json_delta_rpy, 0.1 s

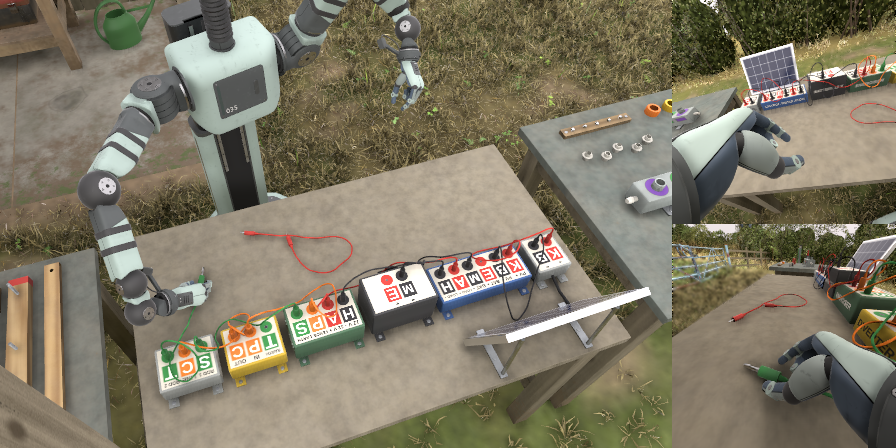R 425 -323 22, -61 37 -70, 52 86 1, 19, tips 13 18 104, 13 61 105, 6 37 62, -9 34 56. L 347 373 254, 6 -54 -84, -99 -12 0, 14, tips 13 -21 104, 13 -58 105, 5 -37 62, -8 -34 56. Base. Camera 1195 -384 1238, -49 32 -81, 54 84 0

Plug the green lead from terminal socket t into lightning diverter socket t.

{"right": {"position": {"x": -1.1, "y": 0.9, "z": -3.2}, "rotation": {"roll": -0.1, "pitch": -0.2, "yaw": 0.3}}}
